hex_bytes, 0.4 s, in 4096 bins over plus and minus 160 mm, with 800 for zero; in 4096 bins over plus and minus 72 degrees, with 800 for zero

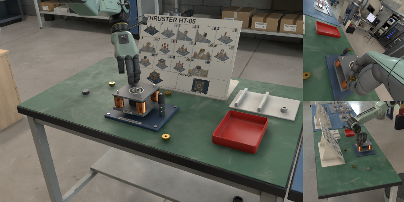R -93 454 1034, 1 100 0, 18 0 -98, 15, tips 20 39 148, 31 72 149, 8 75 149, -14 51 67. Base. Camera 565, -2 47 88, 100 5 0

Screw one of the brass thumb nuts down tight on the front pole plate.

8007FB8018038087B8D7580672C83E80F859819806875828800800800800800800
